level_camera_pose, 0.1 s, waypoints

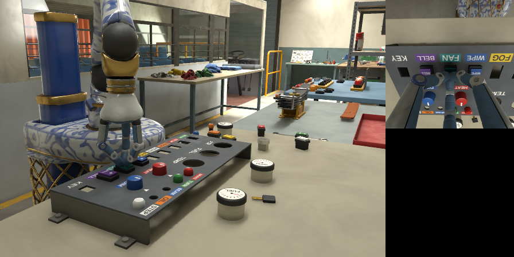R -149 249 703, -1 100 -2, 86 2 51, 0, tips 0 -9 143, 6 4 143, -6 4 143. Base. Camera 322, 0 24 97, 100 -1 0
R463562426499600498586502551000t500500500i500500500m500500500 B500500500

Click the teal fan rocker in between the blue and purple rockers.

R463564427500600499586500551000t500504499i494496497m506496497
